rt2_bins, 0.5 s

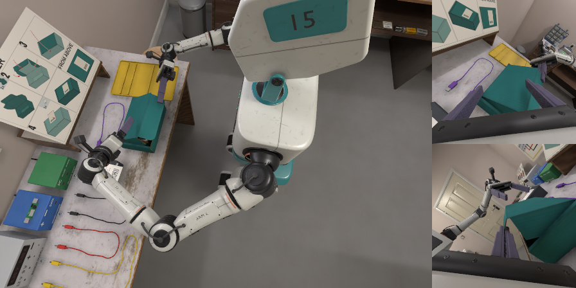R 481 -61 942, -11 99 -4, 46 2 -89, 2. L 593 107 959, 16 -77 -62, -67 -54 50, 120. Base. Camera 155 373 1792, 5 -32 -94, -98 -20 2

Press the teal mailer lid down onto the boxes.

0 135 128 114 132 55 128 255 133 75 100 106 133 92 15 128 128 128
